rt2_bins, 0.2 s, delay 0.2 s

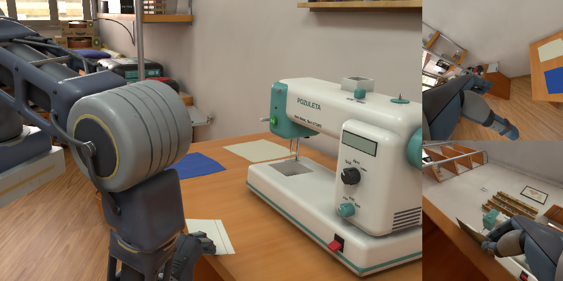R 344 -460 771, 91 -17 -38, 37 -7 92, 0, tips 13 34 104, 17 44 105, 4 42 105, -11 39 103. L 630 -64 1251, 0 0 -100, -100 0 0, 81, tips 13 10 103, 18 -89 104, 3 -89 105, -11 -90 102. Camera -261 -678 1185, 90 30 -31, 31 -95 0

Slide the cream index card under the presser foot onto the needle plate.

0 137 129 152 126 130 116 255 128 128 128 128 128 128 128 128 128 128 128 128 128 128 128 128 128 128 0 128 128 128 128 128 128 128 128 128 128 128 128
